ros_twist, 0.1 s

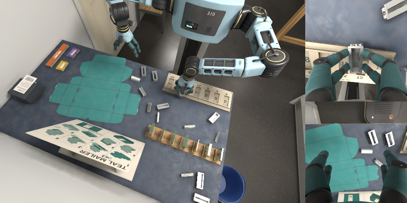R 333 -341 201, 0 0 -100, 0 100 0, 112, tips 19 -66 131, 19 66 131, -19 66 131, -19 -66 131. L 390 30 66, 1 0 -100, 13 -99 0, 24, tips 19 19 130, 19 -21 130, -19 -20 130, -19 20 130. Base. Camera 875 3 830, -41 -14 -90, -35 94 2

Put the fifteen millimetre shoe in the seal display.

right_twist: {linear: {x: 0.000, y: 0.000, z: 0.000}, angular: {x: 0.00, y: 0.00, z: 0.00}}
right_gripper: {position: 0.112}
right_thumb: {thumb_x: 0.000, thumb_y: 0.000, thumb_z: 0.000}
right_index: {index_x: 0.000, index_y: 0.000, index_z: 0.000}
right_middle: {middle_x: 0.000, middle_y: 0.000, middle_z: 0.000}
right_ring: {ring_x: 0.000, ring_y: 0.000, ring_z: 0.000}
left_twist: {linear: {x: -0.101, y: -0.057, z: -0.024}, angular: {x: -0.02, y: 0.04, z: -0.25}}
left_gripper: {position: 0.009}
left_thumb: {thumb_x: 0.000, thumb_y: 0.000, thumb_z: 0.000}
left_index: {index_x: 0.000, index_y: 0.000, index_z: 0.000}
left_middle: {middle_x: 0.000, middle_y: 0.000, middle_z: 0.000}
left_ring: {ring_x: 0.000, ring_y: 0.000, ring_z: 0.000}
cmd_vel: {linear: {x: 0.000, y: 0.000}, angular: {z: 0.00}}
